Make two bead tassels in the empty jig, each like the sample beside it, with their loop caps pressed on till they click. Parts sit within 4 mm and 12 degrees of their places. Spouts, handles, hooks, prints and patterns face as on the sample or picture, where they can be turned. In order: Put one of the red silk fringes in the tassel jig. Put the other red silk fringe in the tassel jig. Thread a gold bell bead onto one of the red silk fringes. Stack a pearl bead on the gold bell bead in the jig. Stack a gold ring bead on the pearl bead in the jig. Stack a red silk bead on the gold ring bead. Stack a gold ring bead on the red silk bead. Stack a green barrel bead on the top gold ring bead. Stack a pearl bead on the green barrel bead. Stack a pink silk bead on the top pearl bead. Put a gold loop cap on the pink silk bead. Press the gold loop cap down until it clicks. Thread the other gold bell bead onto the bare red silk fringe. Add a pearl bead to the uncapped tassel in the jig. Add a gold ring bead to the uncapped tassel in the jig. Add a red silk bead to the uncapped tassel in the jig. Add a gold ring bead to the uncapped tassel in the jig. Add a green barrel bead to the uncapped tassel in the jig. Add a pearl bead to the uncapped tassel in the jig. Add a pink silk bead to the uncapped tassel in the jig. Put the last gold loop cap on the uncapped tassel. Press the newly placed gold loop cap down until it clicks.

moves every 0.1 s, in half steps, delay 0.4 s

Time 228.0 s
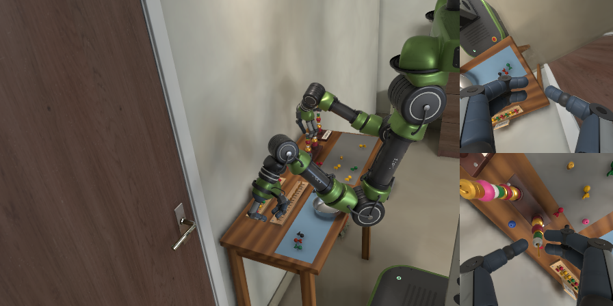C530 R558738666500600500545499410023t500480629i512519631m488519631e638718619 L505713501501600500411501455024t500521630i512480631m488480631e580720511

R513458464500506500500
R517480441500510500500
R523514416500514500500
R529544401500518500500
R534572397500518500500
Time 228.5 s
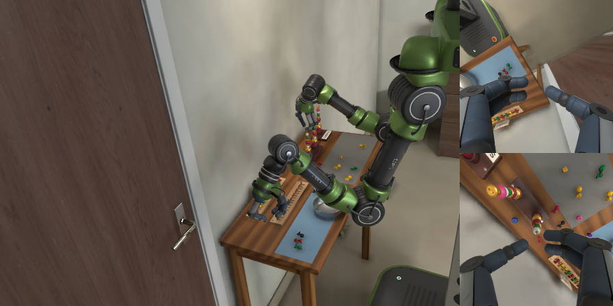C530 R558729665500600500545500410022t500480629i512518631m488519631e634716621 L505713501501600500411501455024t500521630i512480631m488480631e580720511

R533592401500520500500
R533604408500518500500
R531612413498518501500
R528614422498516501500
R525610432498516501500
